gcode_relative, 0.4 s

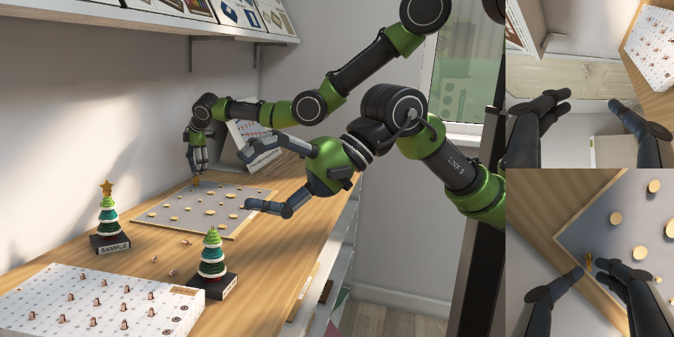R 695 -503 870, 0 0 -100, -59 81 0, 15, tips 0 -17 146, 12 16 147, -12 15 147. L 507 336 1093, 96 26 -13, -13 -3 -99, 53, tips 0 35 145, 12 -35 146, -12 -35 146. Base. Camera 512 907 1265, -1 -96 -26, -100 0 4

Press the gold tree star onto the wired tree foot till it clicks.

T1 G91 G1 X-0.9 Y-0.4 Z-7.2 A0.0 B0.0 C0.0 S15.0
T2 G91 G1 X0.0 Y0.0 Z0.0 A0.0 B0.0 C0.0 S53.3
